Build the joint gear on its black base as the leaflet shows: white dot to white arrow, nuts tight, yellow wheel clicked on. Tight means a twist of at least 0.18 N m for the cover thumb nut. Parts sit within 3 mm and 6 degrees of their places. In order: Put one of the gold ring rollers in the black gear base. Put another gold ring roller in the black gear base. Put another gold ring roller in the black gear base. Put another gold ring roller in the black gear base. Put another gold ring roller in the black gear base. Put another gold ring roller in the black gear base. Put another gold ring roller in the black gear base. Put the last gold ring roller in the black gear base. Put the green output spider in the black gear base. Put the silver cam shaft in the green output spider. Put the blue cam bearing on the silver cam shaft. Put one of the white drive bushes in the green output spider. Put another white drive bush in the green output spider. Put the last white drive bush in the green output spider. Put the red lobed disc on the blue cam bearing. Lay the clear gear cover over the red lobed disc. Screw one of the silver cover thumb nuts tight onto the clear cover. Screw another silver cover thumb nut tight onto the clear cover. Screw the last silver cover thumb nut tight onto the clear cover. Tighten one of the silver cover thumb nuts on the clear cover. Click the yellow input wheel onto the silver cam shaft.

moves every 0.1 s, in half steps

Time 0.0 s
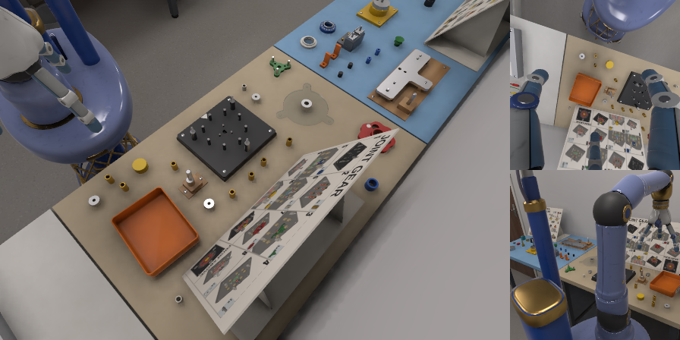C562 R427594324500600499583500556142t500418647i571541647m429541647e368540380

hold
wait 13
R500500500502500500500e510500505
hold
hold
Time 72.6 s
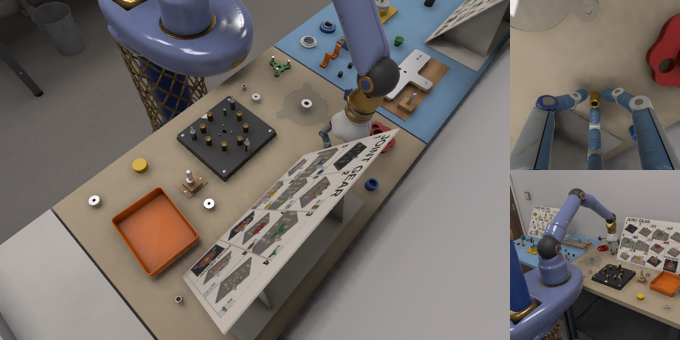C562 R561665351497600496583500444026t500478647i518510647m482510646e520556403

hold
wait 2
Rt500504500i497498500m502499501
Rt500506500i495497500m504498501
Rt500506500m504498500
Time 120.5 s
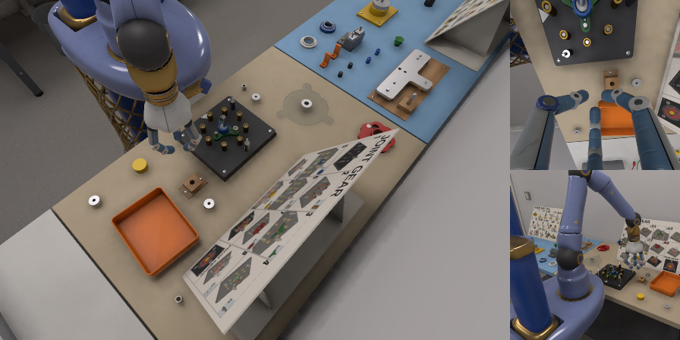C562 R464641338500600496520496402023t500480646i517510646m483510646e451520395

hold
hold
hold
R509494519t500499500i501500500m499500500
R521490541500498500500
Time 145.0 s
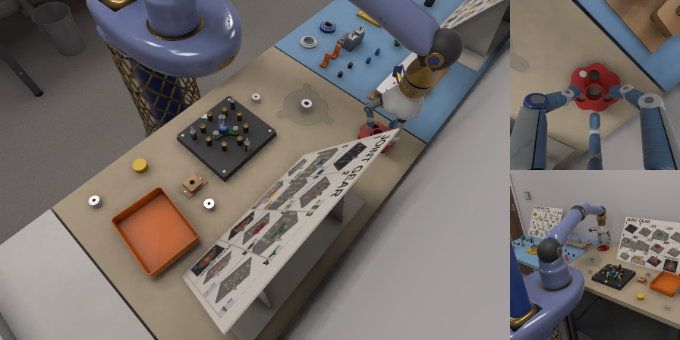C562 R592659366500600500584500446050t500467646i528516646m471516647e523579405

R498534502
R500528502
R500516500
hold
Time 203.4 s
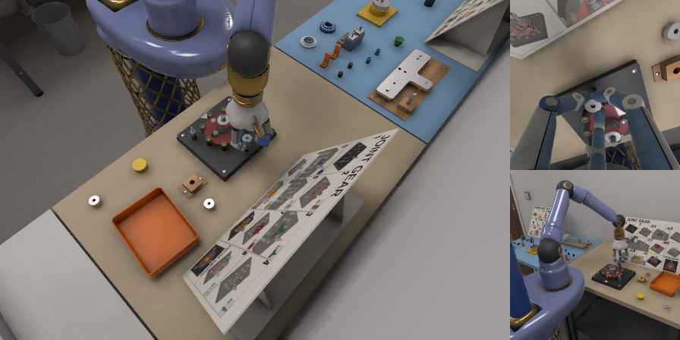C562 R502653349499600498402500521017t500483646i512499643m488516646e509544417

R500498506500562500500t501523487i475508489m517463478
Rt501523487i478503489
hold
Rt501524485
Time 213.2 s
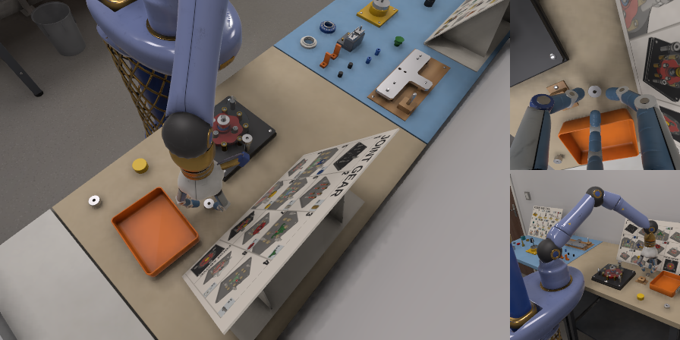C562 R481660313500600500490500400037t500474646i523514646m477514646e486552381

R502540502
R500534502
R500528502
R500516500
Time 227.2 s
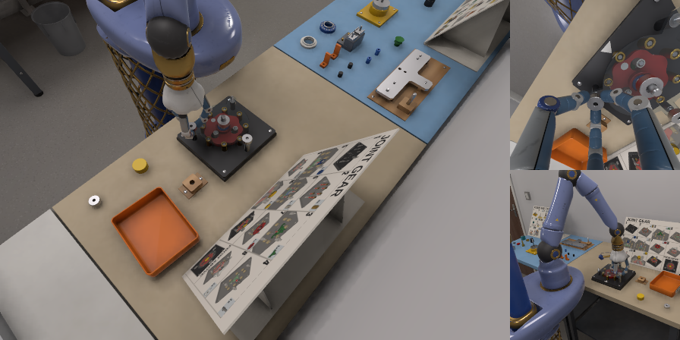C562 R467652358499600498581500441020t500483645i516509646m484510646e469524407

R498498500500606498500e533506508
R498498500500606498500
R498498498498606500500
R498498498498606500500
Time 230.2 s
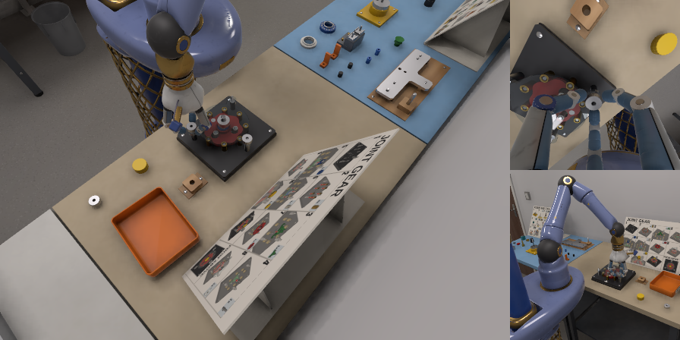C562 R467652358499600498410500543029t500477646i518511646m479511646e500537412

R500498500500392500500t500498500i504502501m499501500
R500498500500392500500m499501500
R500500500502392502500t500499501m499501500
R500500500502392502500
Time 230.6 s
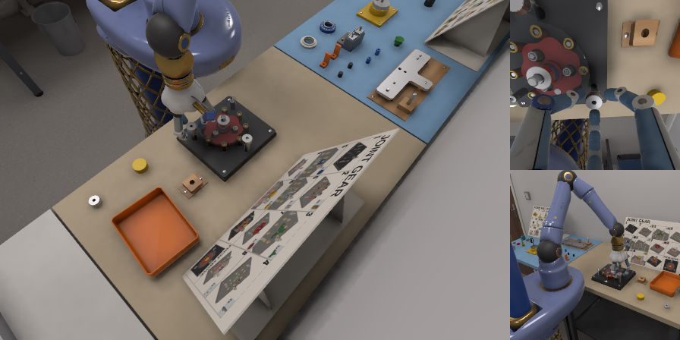C562 R467652358499600498406498465034t500475646i521512646m478512646e490531411

R500498500502392502500i501500500e464482495
R500498500502392502500
R502500500502394502500
R500500500502394500500
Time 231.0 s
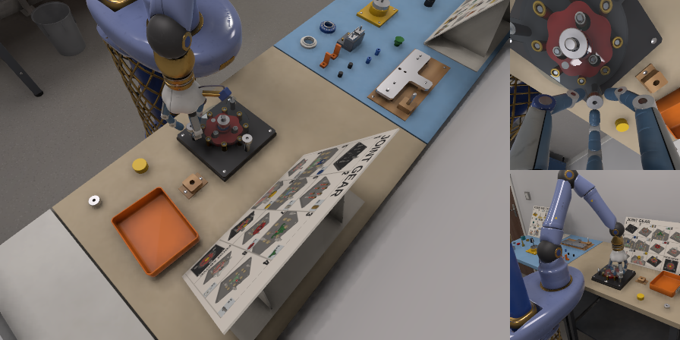C562 R467652358499600498459498409034t500475647i522512646m478512646e482527409

R500500500502392500500
R500500500502392502500
R500500500502394502500
R500498500502394500500
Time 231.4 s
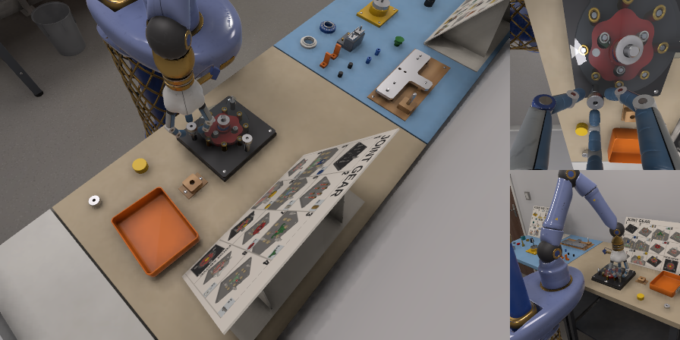C562 R467652358499600498527498404034t500475647i522512646m478512646e474525407

R500498502502392500500e476494496
R500500500500392502500
R500500500500392502500
R500500500502394502500
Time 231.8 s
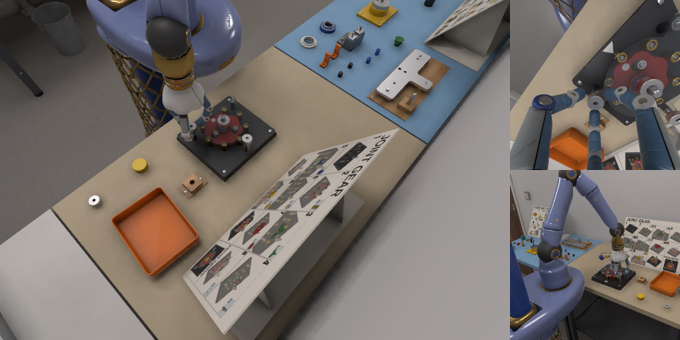C562 R467652358499600498592500462034t500475647i522512646m478512646e469524406

R500500500502394502500
R500500500502392502500
R500498500502392500500
R500498500502400500500
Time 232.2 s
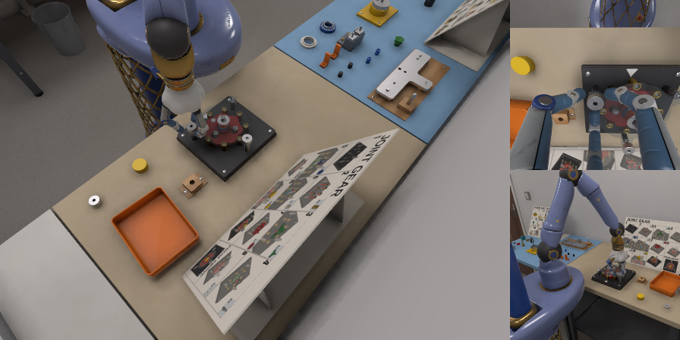C562 R467652358499600498592502538034t500475647i522512646m478512646e463523405

R500500500500438500500
R500500502500476500500
hold
R500500500
Rt500504500i498499500m502499500
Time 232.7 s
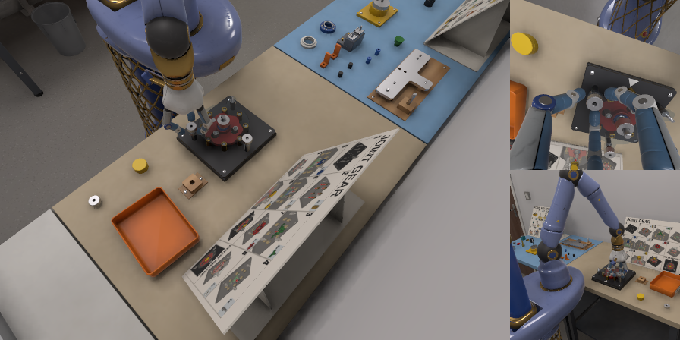C562 R467652358499600498583502556034t500475647i522512646m478512646e461523405

R500500500500504500500t500506500i496498500m504498500
R500500500500506500500t500506500
R500500500500508500500t500505500i496498500m504498500
R500500500500508500500i496498500m504498500
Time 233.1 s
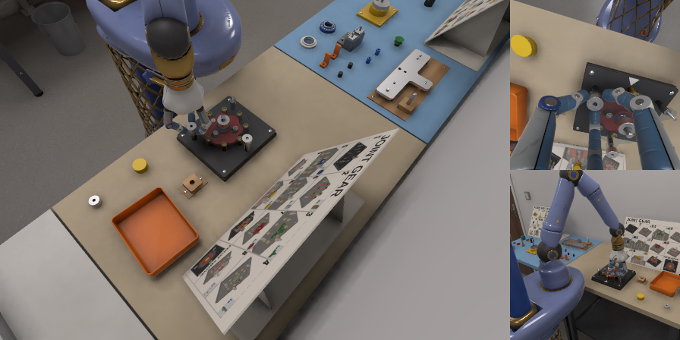C562 R467652358499600498585502552025t500481647i518510646m481510647e461523405

R500500500500512500500t500503499i498499499m503499499
R500500500500522500500t500507496i493496496m507496496
R500500500498554500500t500511495i489494494m512493494
R500500500498588500500t500508496i491496496m509494495
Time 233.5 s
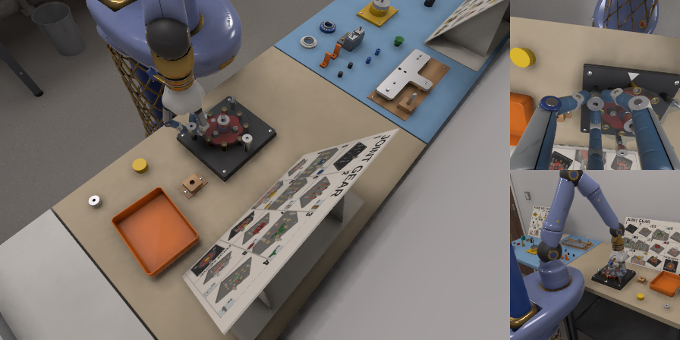C562 R467652358499600498594502533021t500483646i516509646m484511646e463523405

R500500500498604498500t500509496i490495495m509492495e528504506
R500500500500606498500t500510495i488494494m511491494
R500498500500606498500t500511495i486493493m512490493
R500498500498606498500t500512494m513490492
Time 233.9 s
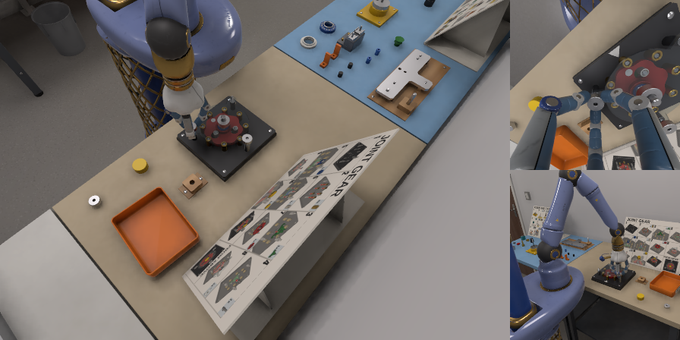C562 R467652358499600498594500467020t500483646i516509646m484510646e468524406

R500500500498606500500i485493492
R500500498498606500500
R498498498498606498500
R498498498498606498500e533508508
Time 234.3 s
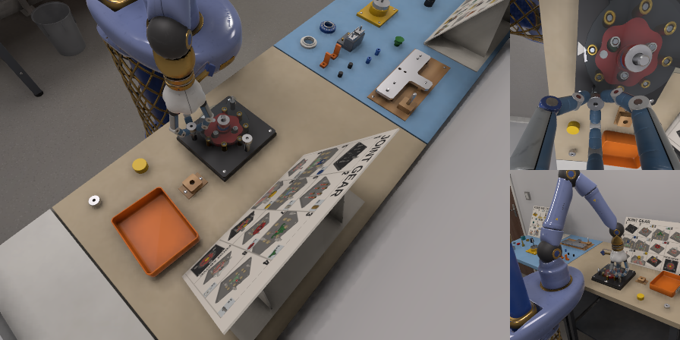C562 R467653358499600498543499410020t500483646i516509645m484510645e474525407

R498498498498606498500
R498498498498606498500
R496498498498606498500
R496498498498606498500
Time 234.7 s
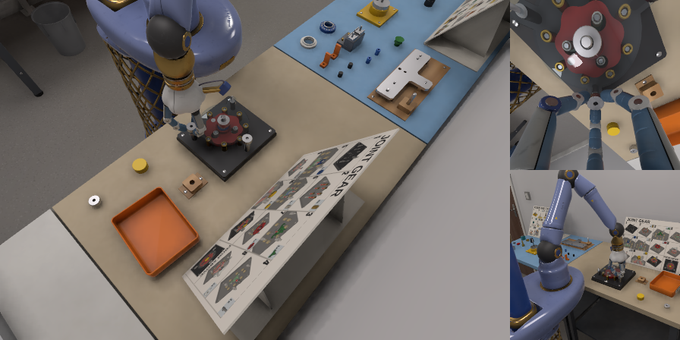C562 R468652358499600498458498409020t500483646i517508645m485510645e481527409

R498498498498606500500m511490493
R496498498498606500500e545520509
R496498498498606498500
R496498500498606498500
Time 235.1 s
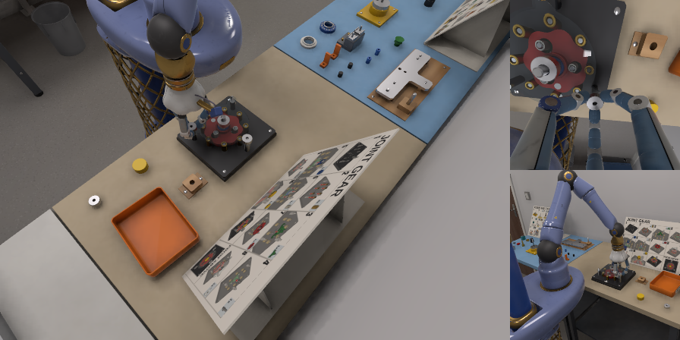C562 R468652358499600498410498457020t500482646i516508645m484508645e489531410

R496498500498606498500
R496498500500606500500i486495493e549530509
R496498500500606500500
R496498500498606500500
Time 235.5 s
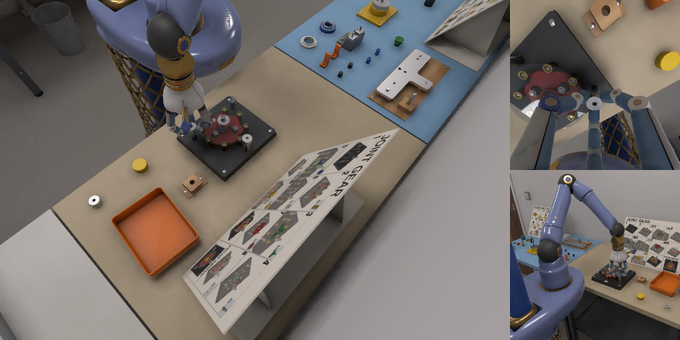C562 R468652358499600498409500542020t500482646i515509645m483508645e499536412

R496498500498606498500
R498498500498598498500i488493494m514492493e538534505
R498498500500562500500
R498498502500524500500
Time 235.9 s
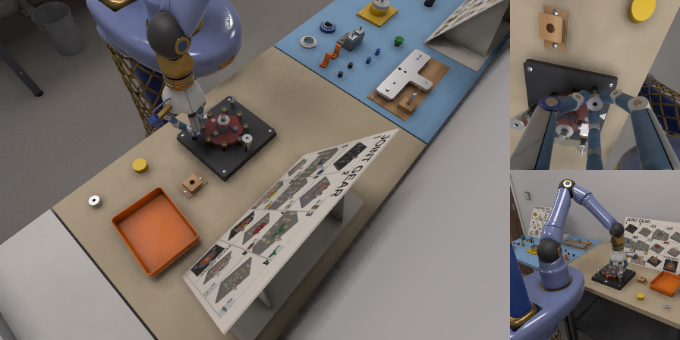C562 R467652358499600498453502588020t500483646i515509645m483508646e506543413

Rt500511495i491494495m512493494
Rt500512494i489493494m513492493
R498498500t500510496i491494495m511493495
Rt500503499i497498499m504498499
R498498500500500500500t500499500i500501500m499500500
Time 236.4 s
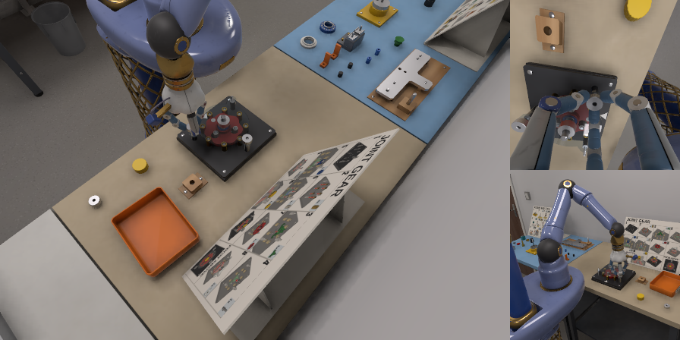C562 R467652358499600498455502589021t500482647i515509646m482509646e506543413

R498498500500496500500t500499500i501501500m499501500
R498500500500484500500t500499499i502501499m499501499
R500500500502448502500t500498499m499501499
R500500502502412502500t500495500i504502501m497503500
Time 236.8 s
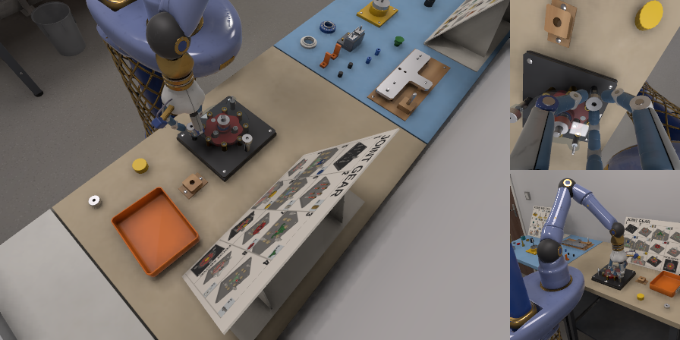C562 R467652358499600498440501580025t500480646i517510645m480510646e504541413

R500500502502396502500t500494500i505502501m496504500
R500500500500392502500t500496500i504502501m498502501
R500498500500392502500e460472495
R500498500502392502500
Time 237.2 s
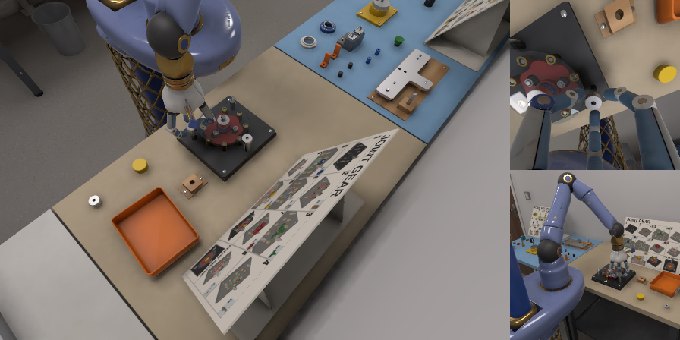C562 R467652358499600497401499515035t500474646i521512646m477513646e495534412

R500500500502392502500i501501500m501500500
R500500500502392500500
R500498500502394500500
R500498500502394502500
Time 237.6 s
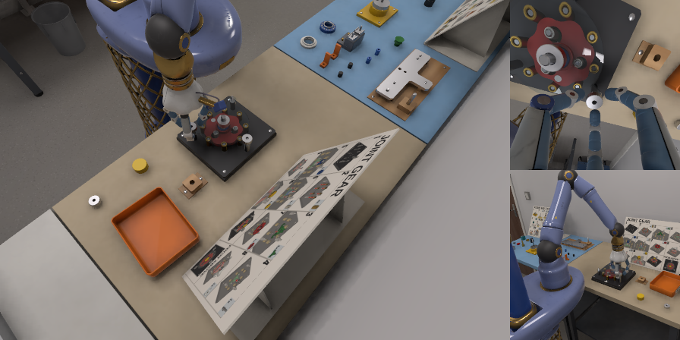C562 R467652358499600498426498432035t500474646i522513646m478513647e486529410

R500500500502392502500
R500500500502392502500
R500498500502392502500e470490496
R500498502502392500500
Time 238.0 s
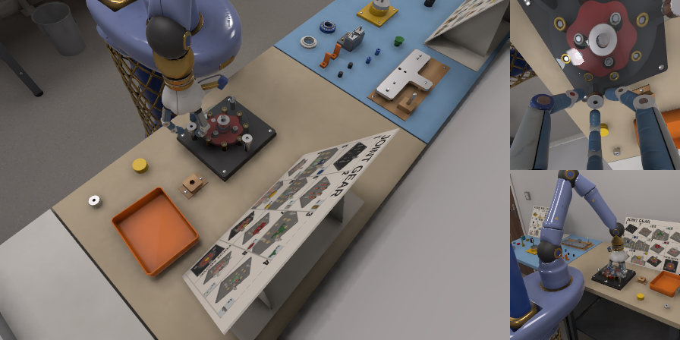C562 R467652358499600498498498400035t500474646i522513646m478513647e478526408

R500500500502394500500
R500500500502394502500
R500500500502392502500
R500500500502392502500
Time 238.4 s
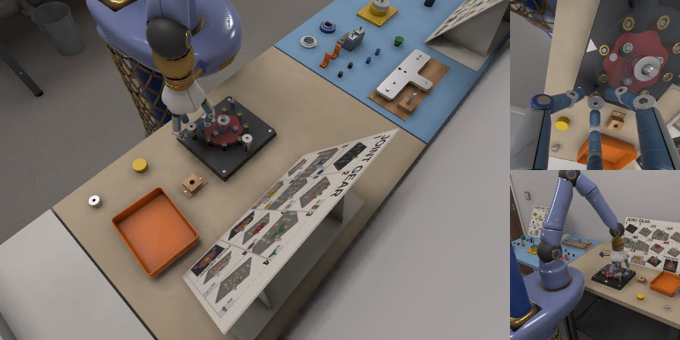C562 R467652358499600498562499422035t500474646i522513646m478513647e471524407

R500500500500394500500
R500500500502394500500
R500498500502392502500e482496495
R500498500500392502500
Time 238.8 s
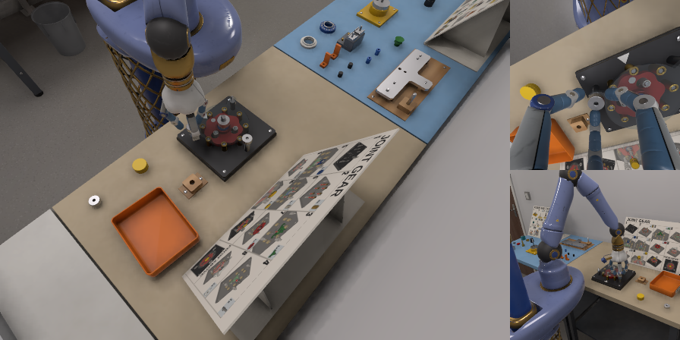C562 R467652358499600498600501500035t500474646i522513646m478513647e466523406

R500500502500394502500
R500500500502400502500
R500500500502436500500
R500500500
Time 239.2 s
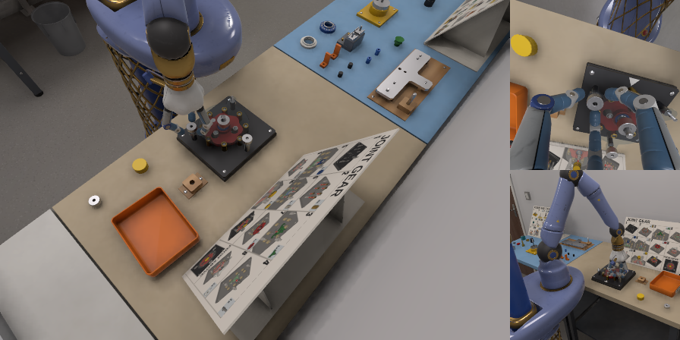C562 R467652358499600498584502554035t500474646i522513646m478513647e462523405

R500500500500498500500
hold
Rt500502500i498499500m502499500
R500500500500504500500t500504500i496498500m504497500
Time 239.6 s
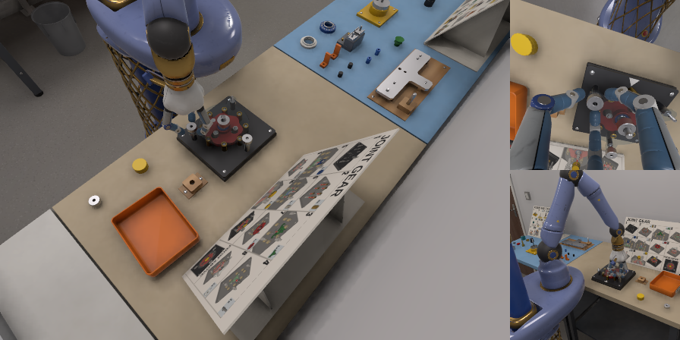C562 R467652358499600498584502554033t500475646i521512646m479512647e462523405

R500500500500506500500
R500500500500506500500t500504500i496498500m504497500
R498500500500508500500t500504500i496498500m505498500
R498500500500512500500t500504500i497498500
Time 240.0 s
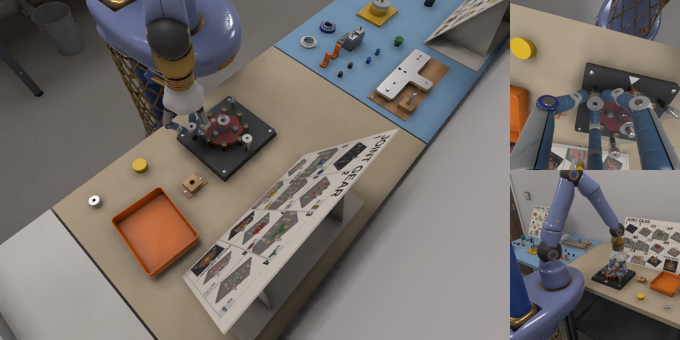C562 R467652358499600498587502549024t500481646i517510647m482510647e462523405

R500500500500522500500t500501499i498499499m503498498
R500500500500554500500t500503498i494496497m508495496
R500500500498586498500t500507496i489494494m512493493
R498500500498602498500m511492494
